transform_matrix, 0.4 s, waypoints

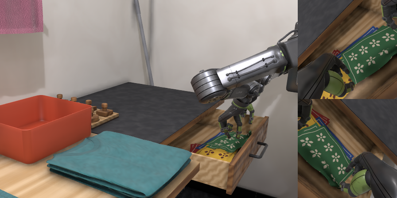R 299 -109 709, -26 -1 -97, 94 23 -25, 15, tips 15 26 124, 15 68 125, 7 44 74, -10 40 66, -21 39 59. L 283 87 710, -26 -2 -97, -96 10 26, 12, tips 15 -28 124, 15 -66 125, 6 -43 74, -10 -40 66, -22 -39 60. Base. Camera -120 1291 1201, 55 -79 -27, -82 -57 2
right matrix: -0.226 0.939 -0.258 0.299 0.973 0.231 -0.010 -0.109 0.051 -0.254 -0.966 0.709; gripper: 0.015; thumb: 0.015 0.026 0.124; index: 0.015 0.068 0.125; middle: 0.007 0.044 0.074; ring: -0.010 0.040 0.066; little: -0.021 0.039 0.059
left matrix: -0.086 -0.962 -0.260 0.283 -0.995 0.095 -0.023 0.087 0.047 0.257 -0.965 0.710; gripper: 0.012; thumb: 0.015 -0.028 0.124; index: 0.015 -0.066 0.125; middle: 0.006 -0.043 0.074; ring: -0.010 -0.040 0.066; little: -0.022 -0.039 0.060
base: 0.000 0.000 0.000

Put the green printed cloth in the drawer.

right matrix: -0.227 0.939 -0.259 0.302 0.973 0.232 -0.010 -0.109 0.050 -0.254 -0.966 0.717; thumb: 0.015 0.025 0.124; middle: 0.006 0.044 0.075; ring: -0.010 0.041 0.066
left matrix: -0.085 -0.961 -0.261 0.286 -0.995 0.095 -0.023 0.088 0.047 0.258 -0.965 0.717; index: 0.015 -0.065 0.125; little: -0.021 -0.039 0.060
